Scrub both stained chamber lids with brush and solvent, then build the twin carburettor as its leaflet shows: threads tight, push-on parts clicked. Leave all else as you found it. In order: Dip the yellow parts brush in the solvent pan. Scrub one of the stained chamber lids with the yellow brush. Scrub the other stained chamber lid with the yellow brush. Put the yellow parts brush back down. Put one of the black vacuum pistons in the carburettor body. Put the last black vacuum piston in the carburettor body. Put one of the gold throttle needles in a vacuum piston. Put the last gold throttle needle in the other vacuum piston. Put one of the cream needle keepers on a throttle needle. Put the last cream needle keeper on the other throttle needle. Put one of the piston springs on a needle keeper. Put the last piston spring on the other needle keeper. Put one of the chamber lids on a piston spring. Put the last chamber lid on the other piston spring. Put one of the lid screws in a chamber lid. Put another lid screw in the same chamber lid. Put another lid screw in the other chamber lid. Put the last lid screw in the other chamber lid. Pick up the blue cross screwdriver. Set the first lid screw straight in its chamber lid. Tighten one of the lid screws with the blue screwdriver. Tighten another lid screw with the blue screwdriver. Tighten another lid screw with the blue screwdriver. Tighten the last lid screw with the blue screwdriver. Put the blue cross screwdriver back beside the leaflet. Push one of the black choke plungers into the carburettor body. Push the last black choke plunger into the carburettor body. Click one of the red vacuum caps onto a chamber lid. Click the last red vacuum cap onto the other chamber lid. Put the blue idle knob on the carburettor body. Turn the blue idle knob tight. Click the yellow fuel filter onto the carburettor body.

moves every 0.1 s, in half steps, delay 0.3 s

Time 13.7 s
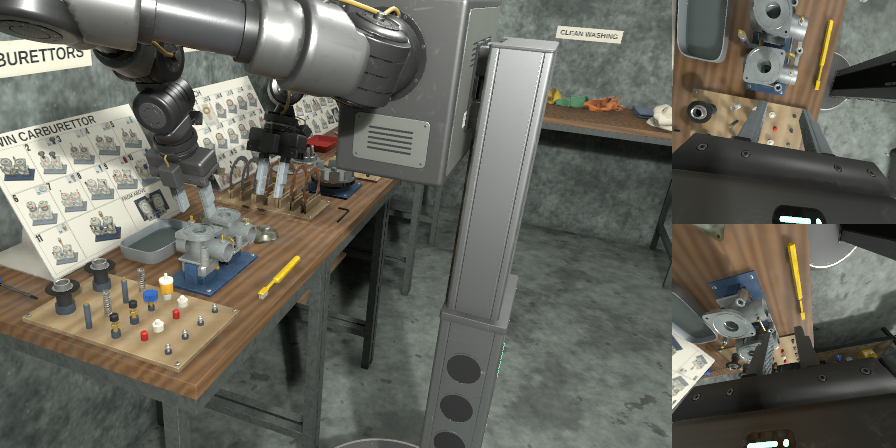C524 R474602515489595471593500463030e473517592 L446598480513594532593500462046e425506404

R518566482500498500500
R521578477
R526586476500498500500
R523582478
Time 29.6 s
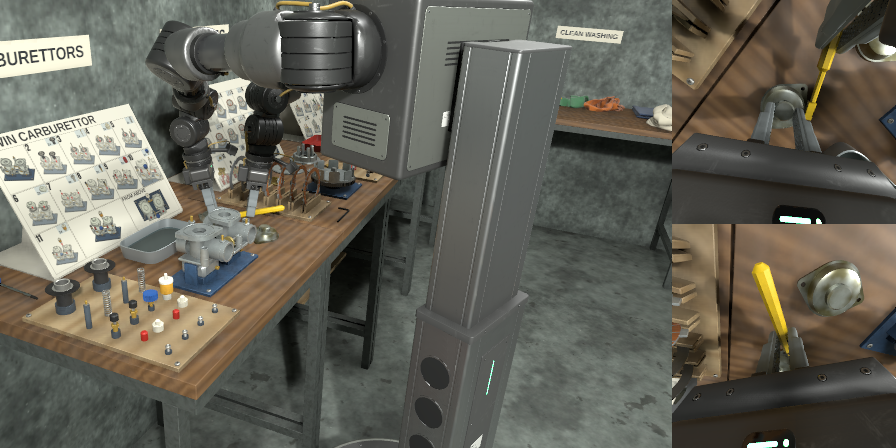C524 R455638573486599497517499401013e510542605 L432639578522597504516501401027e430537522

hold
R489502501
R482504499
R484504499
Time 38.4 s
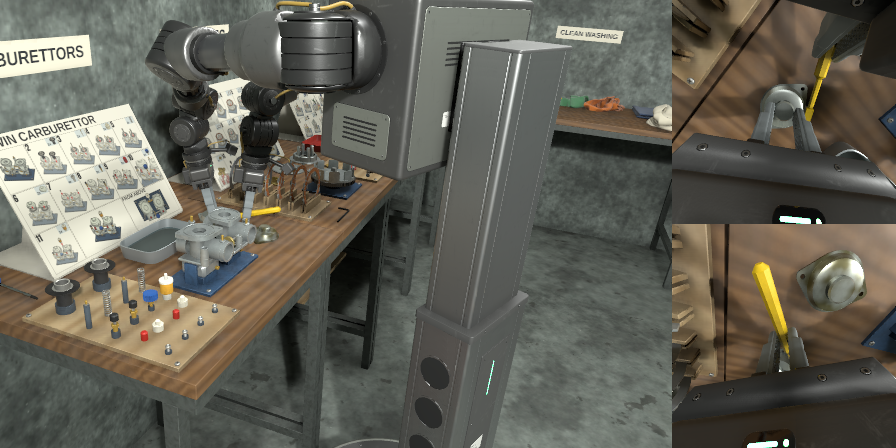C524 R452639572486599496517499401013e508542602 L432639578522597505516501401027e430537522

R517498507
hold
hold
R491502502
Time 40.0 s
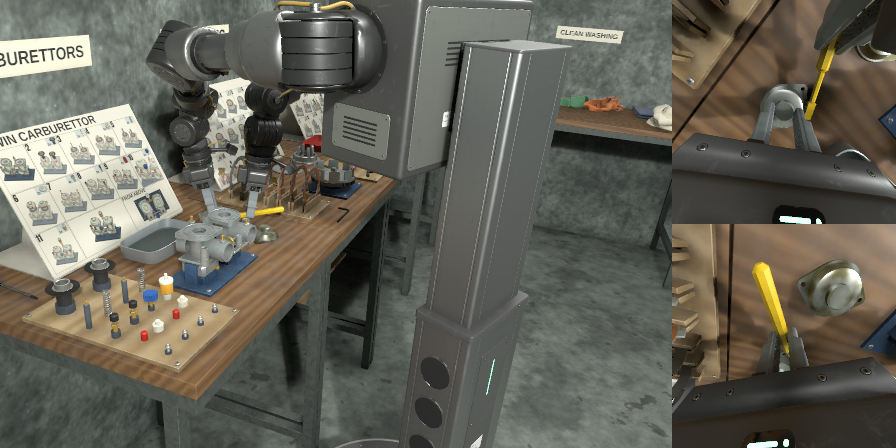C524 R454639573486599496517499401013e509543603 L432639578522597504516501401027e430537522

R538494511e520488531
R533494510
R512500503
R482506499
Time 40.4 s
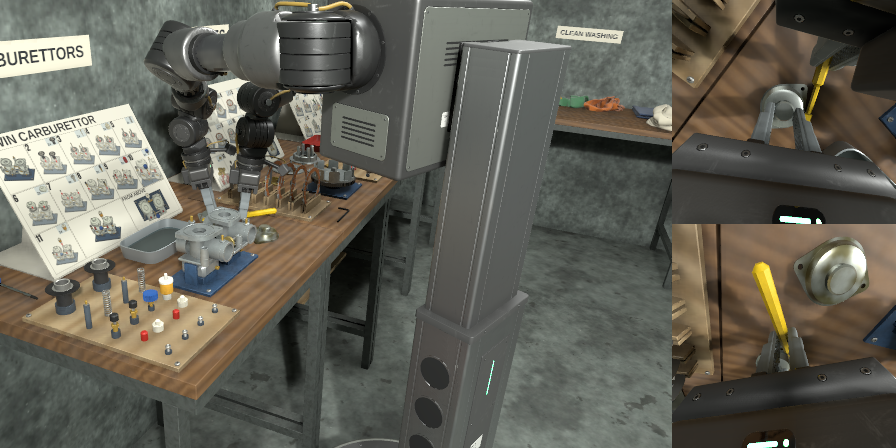C524 R453639573486599497517500401013e510541605 L432639578522597504516501401027e430537522

R464508496
R470506497
hold
R508500507
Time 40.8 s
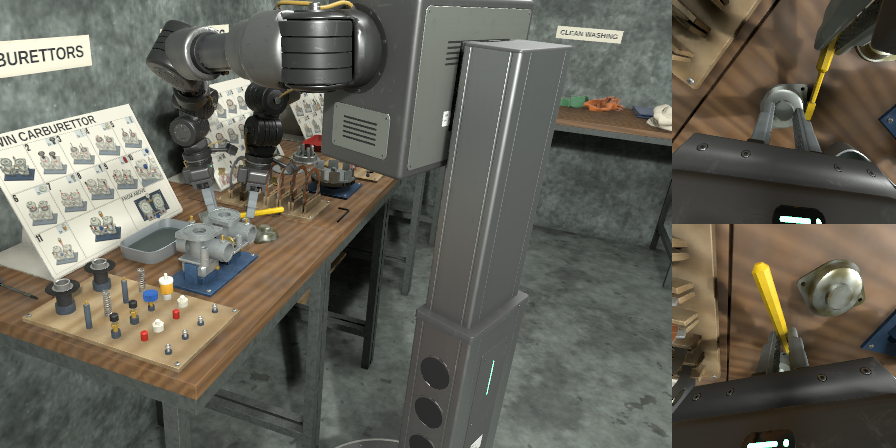C524 R454639573486599497517499401013e509542603 L432639578522597504516501401027e430537522

R519498508
R517498507
R509498505
hold
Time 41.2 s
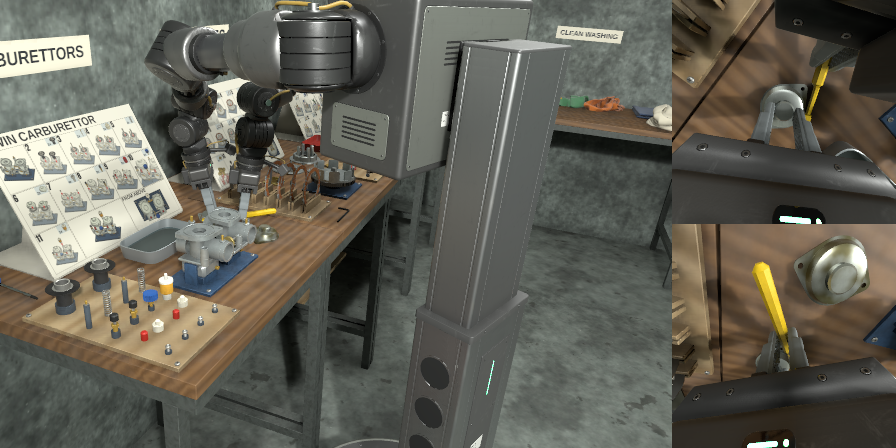C524 R452639572486599497517499401013e509542603 L432639578522597504516501401027e430537522

hold
R511496497 L501502498498500499519
R521492492 L499500496
R517494492 L495484490
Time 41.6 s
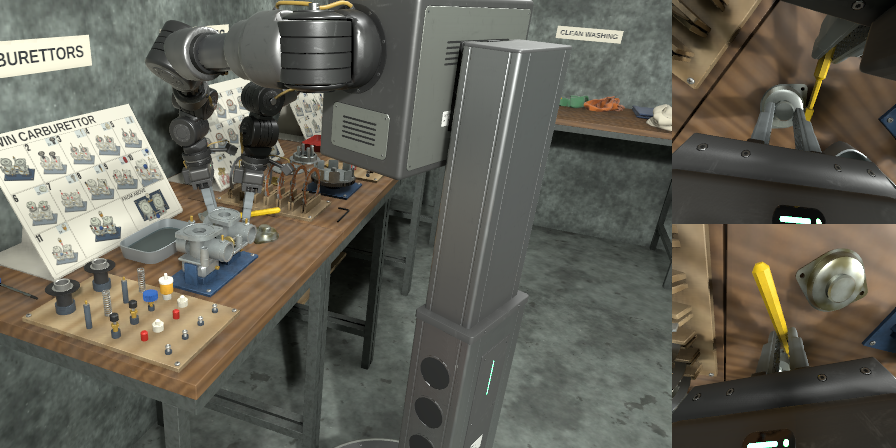C524 R453639573486599497517499401013e509542604 L432639578522597504516501401027e430537522

R510494495 L484466483
R523486499 L463456462
R540474497500498500500 L449460447
R544472498500492500500 L451470448
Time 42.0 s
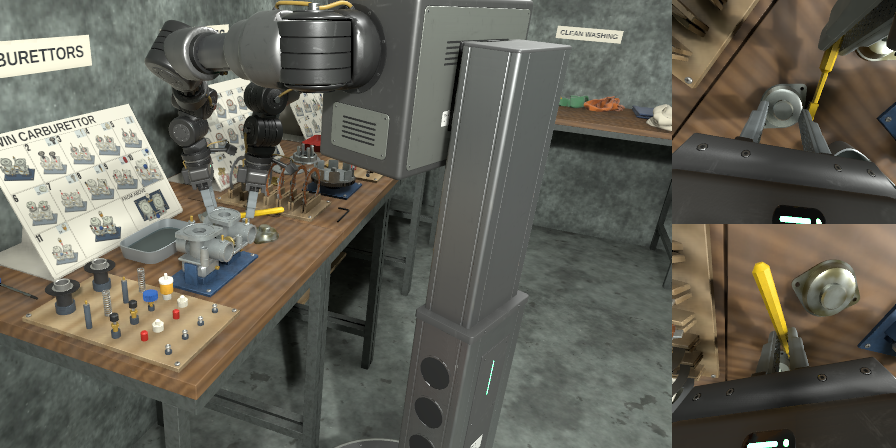C524 R456638572486599498515500401013e510542605 L431637577522597504516500401046e428534520

R548478501501484498500e519476528 L469482457500498500500
R565478505501476498500e529474538 L504492472500490500500
R590478507499468496500e540474547 L544498484500480500500
R604480508499464496500 L579498488500472500500
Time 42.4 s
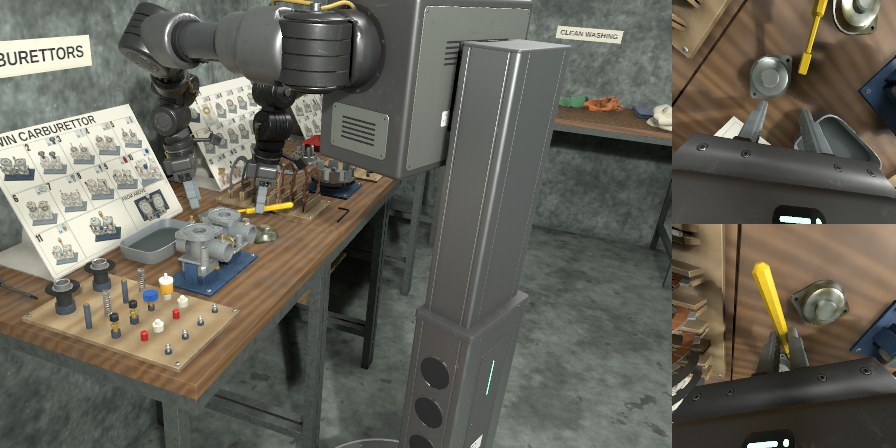C524 R464633571486599498519500402013e514538612 L422630567522597504516500401046e419528510

R614484508501462496500 L601498484500468500500
R612488508501464498500 L609498482500468500500e491512487
R605492506501464496500 L611498483500468500500e500512500
R582502505501472496500 L609498484501466498500e505516506
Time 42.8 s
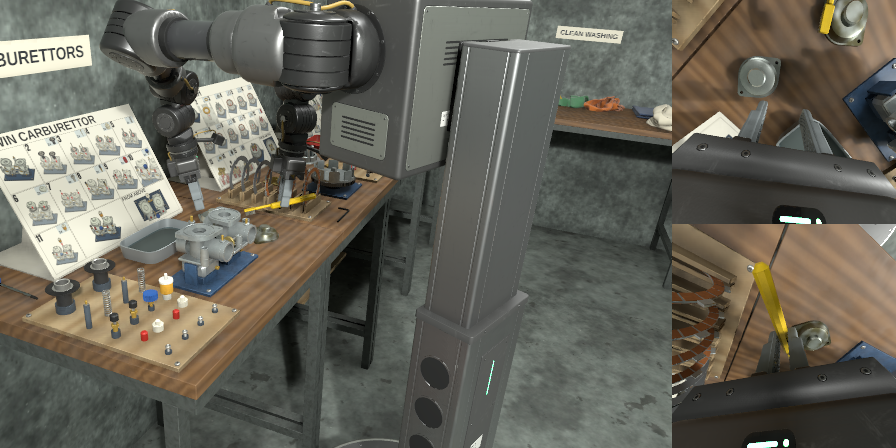C524 R483629573489599495541500409013e524533622 L432629563521597507531501405046e414529504

R555508504501480498500 L603500482499468498500e511522514
R527508502 L582500484498474499500e515516521
R508504500501496498500 L562500489500480500500
L533500495501488498500
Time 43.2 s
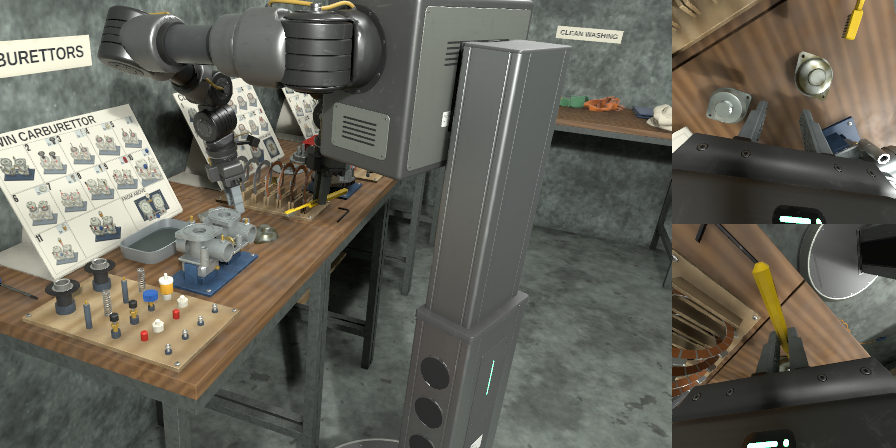C524 R502628574491599494561500420013e533533628 L455629559519597513553501415046e415532505

hold
hold
hold
L505524497
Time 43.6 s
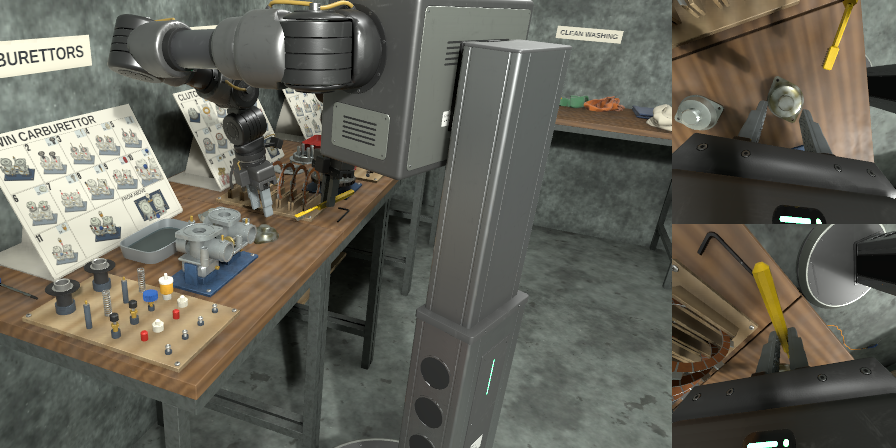C524 R504629574492600494563500423013e533533629 L466629557517597515563500423046e417534507

L507548496
L506552495
L501540498
L500522500
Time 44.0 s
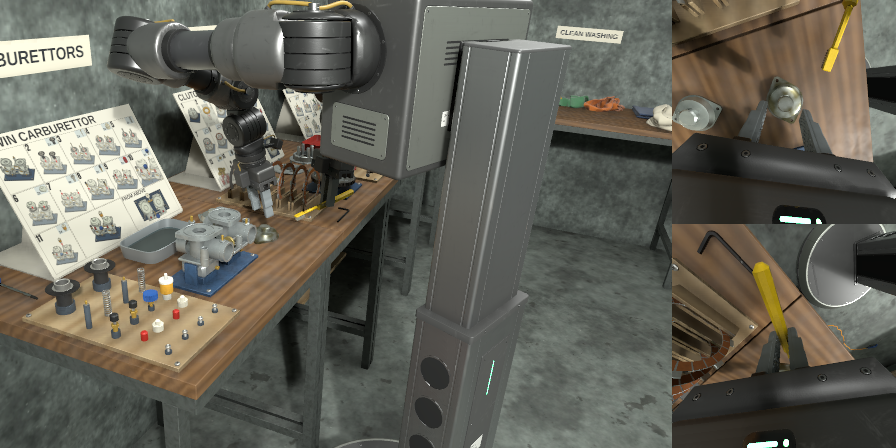C524 R504629574492600494563500423013e533533629 L467632557518597514563500423046e417537507

hold
hold
hold
hold
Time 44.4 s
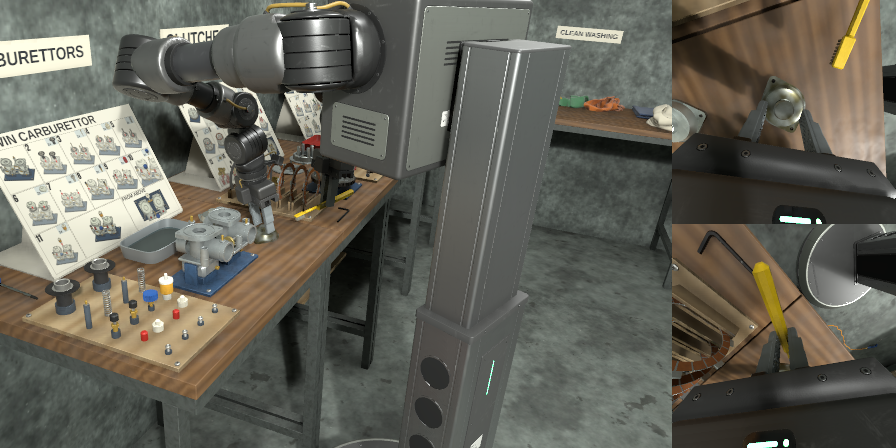C524 R504629574492600494563500423013e533533629 L467639557518597514563500423046e418542507

L498500499499500502460
L500500500499500502460
L500500500500500500460
L500500500500500500470
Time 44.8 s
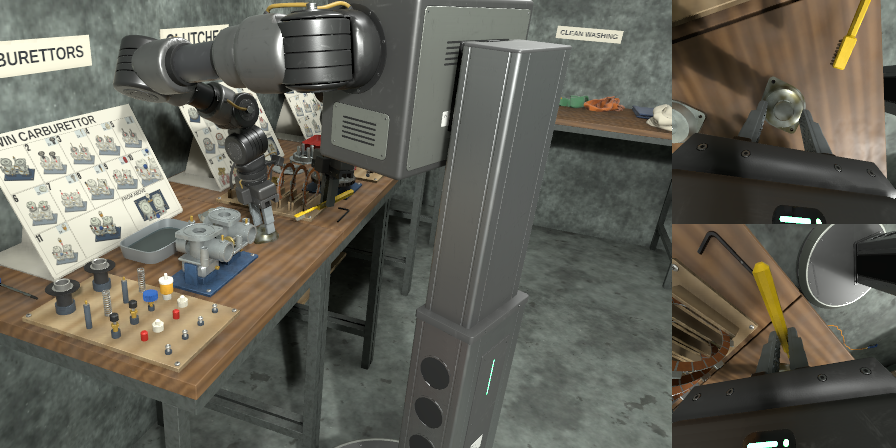C524 R504629574492600494563500422013e533533629 L467639557517597514563500422045e418542507

R497502497
R481514480
R461528462
R453534455 L501500498
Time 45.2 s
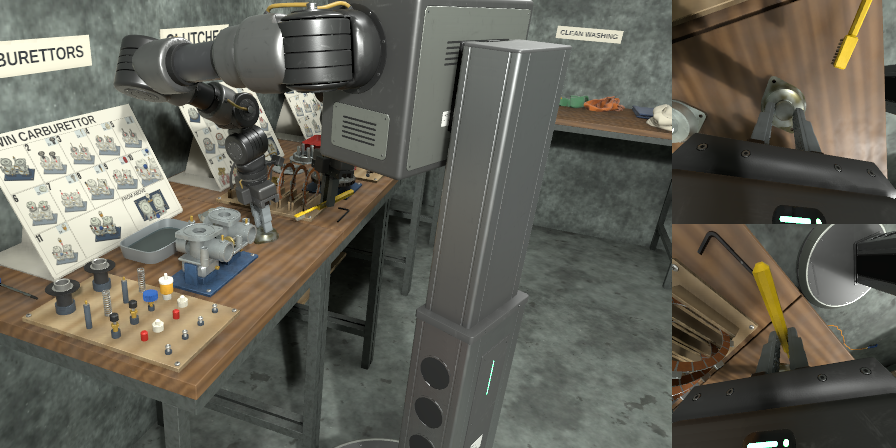C524 R504629574492600494563500422013e533533628 L467639557517598514563500422027e419542507

R456532458
R472520473
R490506491499500502500
hold
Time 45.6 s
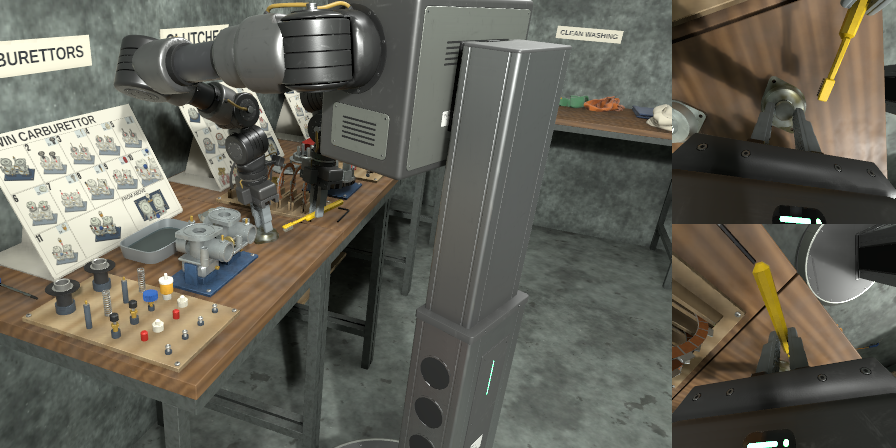C524 R495635566493600494563500423013e524540620 L467639556517597514563500422027e419542507

hold
R487506494
R472512488e480502482
R463512485
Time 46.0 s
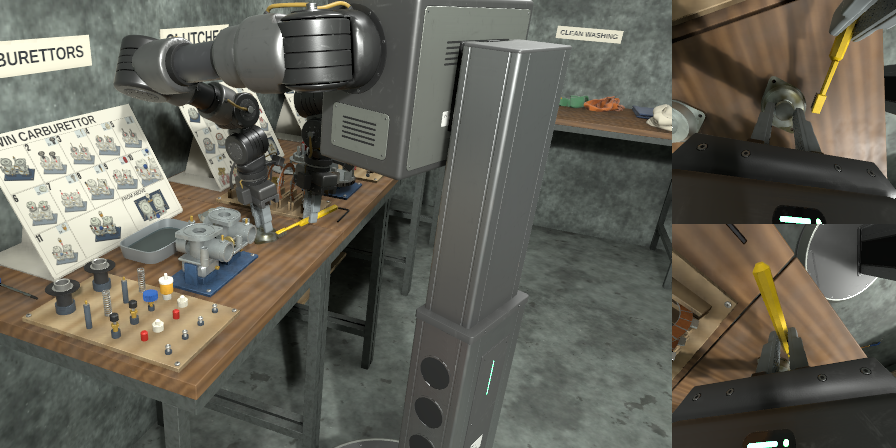C524 R494636565492599494563500422013e523541619 L467639557517598514563500422027e419542507

R462510489
R473506492
R491502502
R512498516
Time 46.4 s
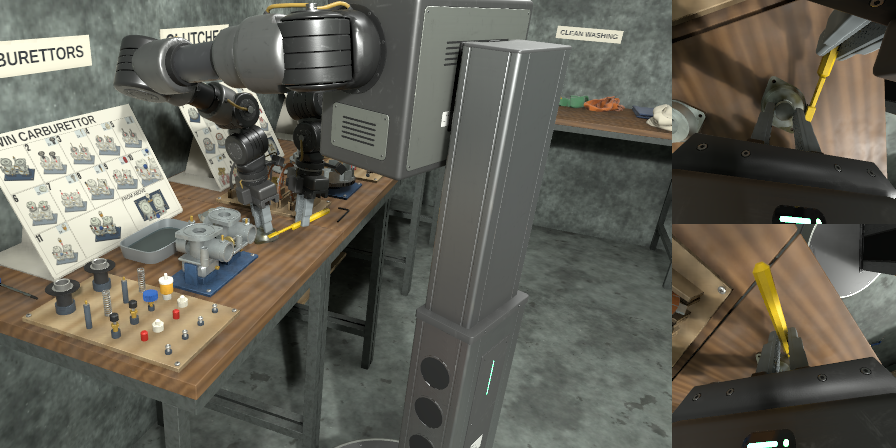C524 R487638562492599493564500423013e519542615 L467639556517598514563500423027e419542507

R528496527
R522496523
R507500510
R486504492
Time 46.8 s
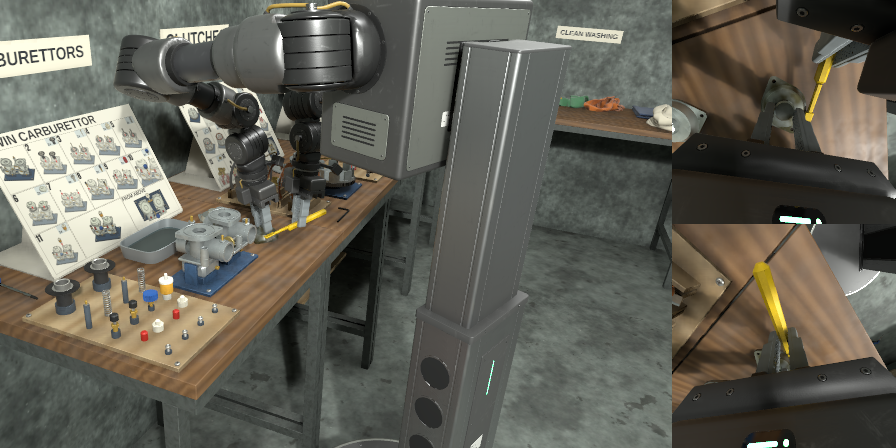C524 R489638564492599492564499423013e521542617 L467639557517597515563501423027e418542507

R471506479
R473506484
R490502497
R514498517
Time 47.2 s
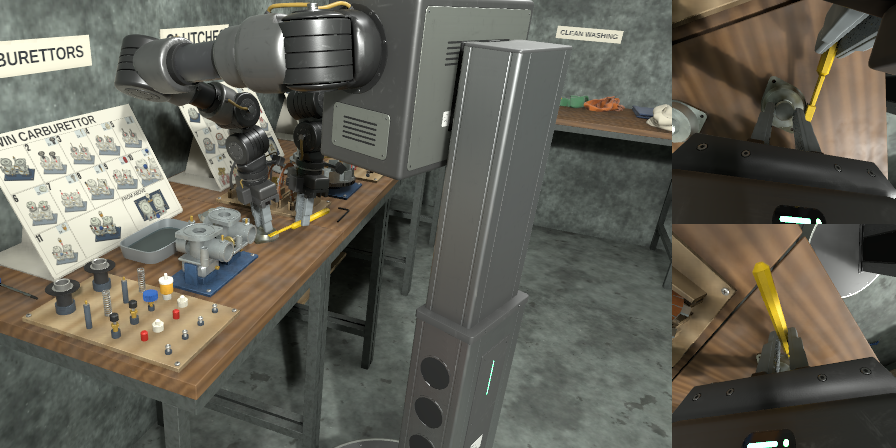C524 R488638563492599492564499423013e519542616 L467639557516598515563501423027e419542507

R528494527
R522496523 L502500499
hold
R492502498
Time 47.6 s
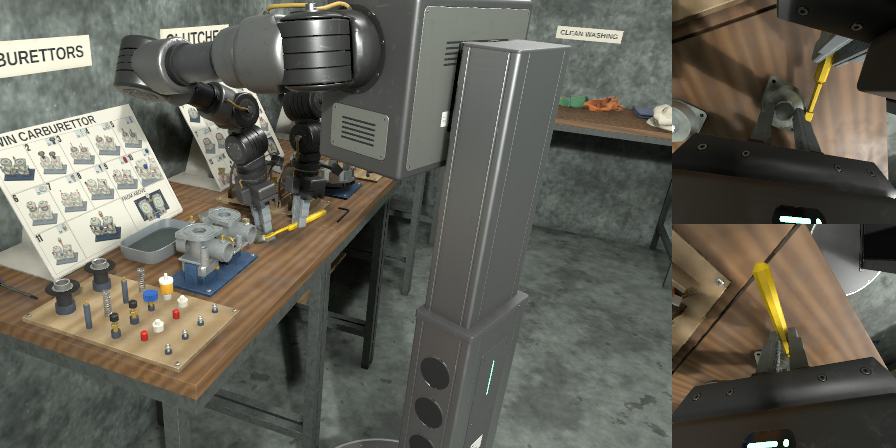C524 R489638564492599492564499423013e521542617 L467639557517597515563501423027e418542507

R484504491
hold
R494500498
hold
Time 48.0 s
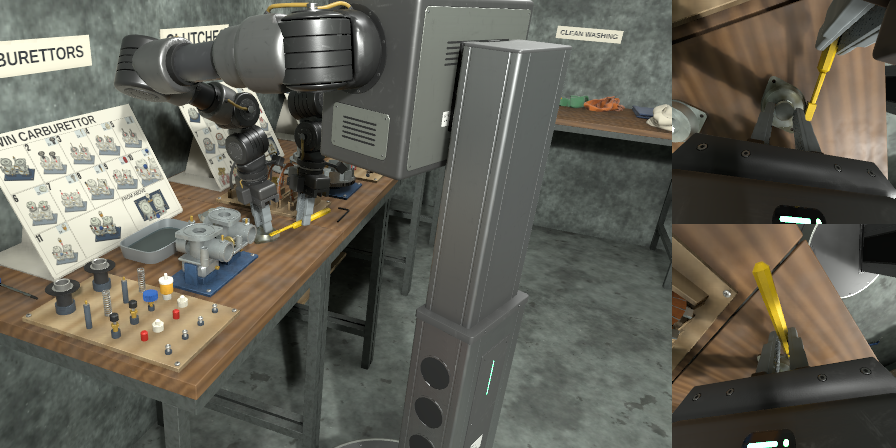C524 R489638564492599493564499423013e521542617 L467639557517598515563501423027e418542507

hold
R491502495e490498491
R484504489e484496485
R486504492
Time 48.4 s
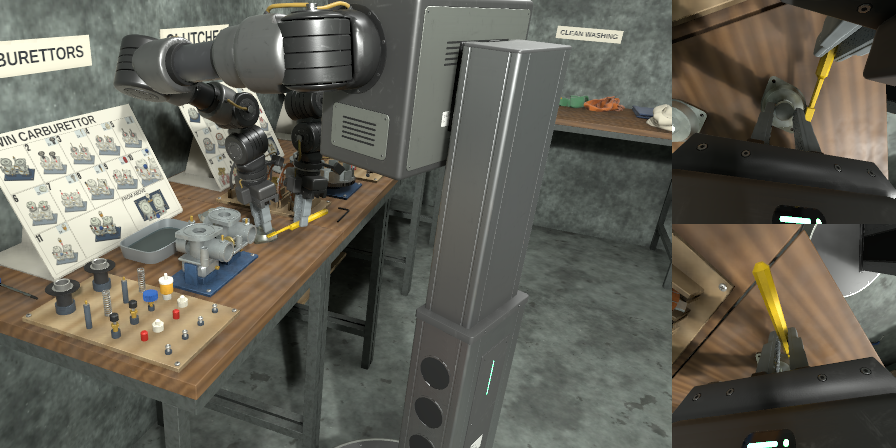C524 R488638563492599493564499423013e520542616 L467639557516598514563501422027e418542507

R496502499
R514498515
R529494527
R525496522
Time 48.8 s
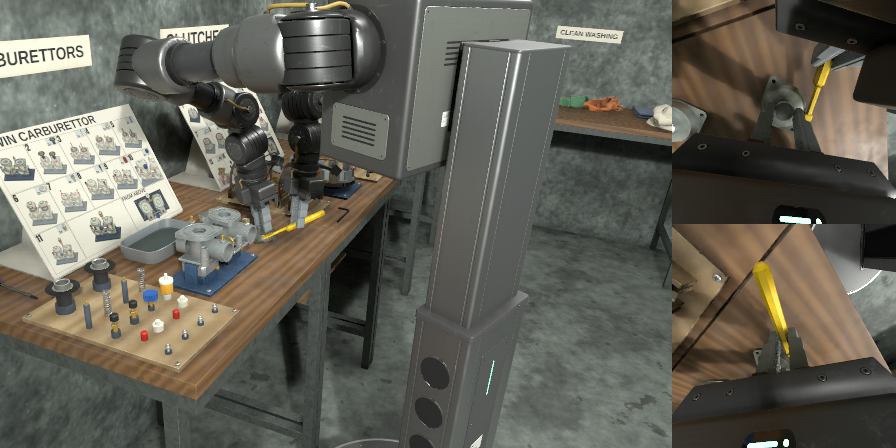C524 R486639561492599493564500423013e518542614 L467639557517598514563501422027e418542507

R508500509
R484504489
R471506479
R474506482
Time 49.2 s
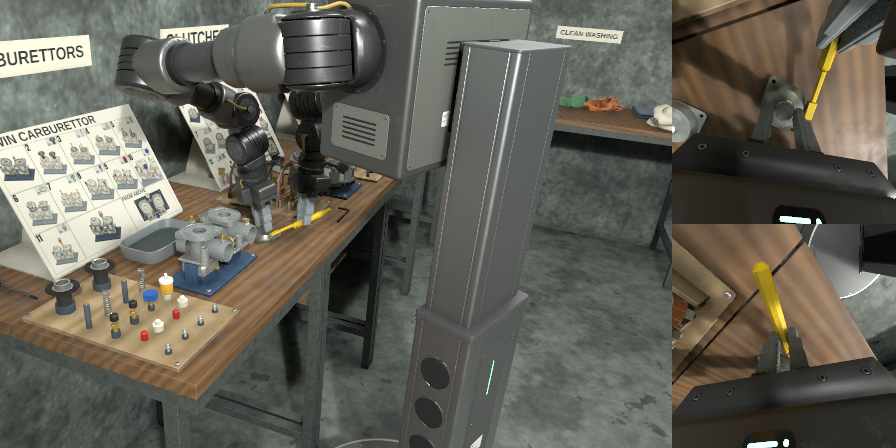C524 R490638565492599493564500423013e521541618 L467639557517598514563501423027e418542507

R491502495
R514498515
R529494527
R525496522
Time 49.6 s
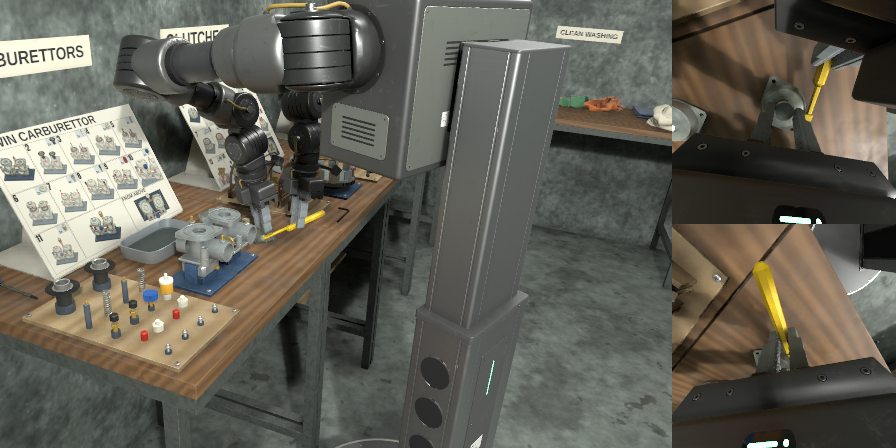C524 R486639561492599493564500423013e518542615 L467639556517598514563501423027e418542507

R506500508
R484504489
R469506476
R474506482
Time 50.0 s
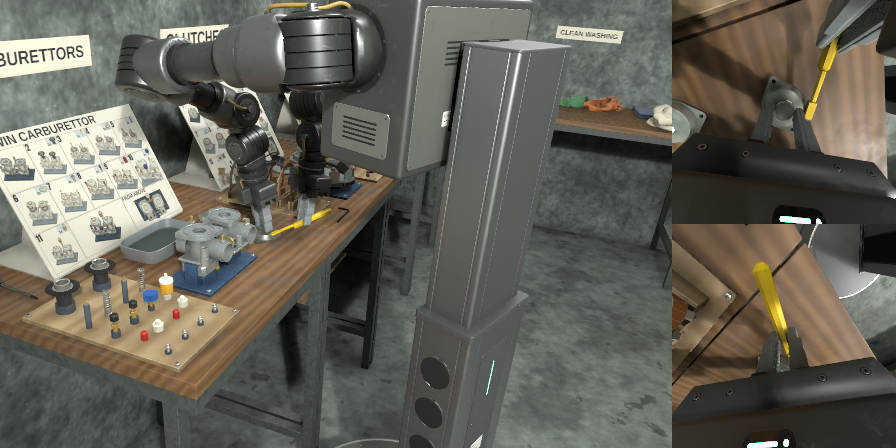C524 R491638565492599493564500423013e522542618 L467639557517598514563501423027e418542507

R490502497
R514498515
R529494527e519486522
R523494521
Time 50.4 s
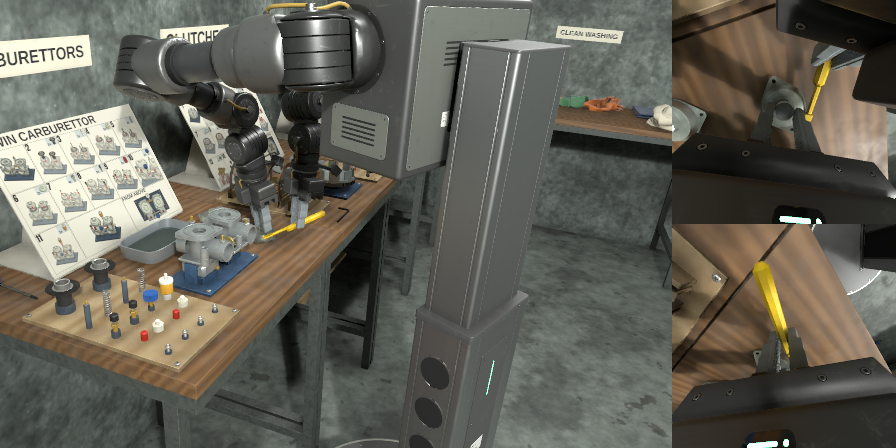C524 R486639561492599493564500423013e518543615 L467639556517598514563501423027e418542507

R506498508
R484504489
R471508477
R475506480
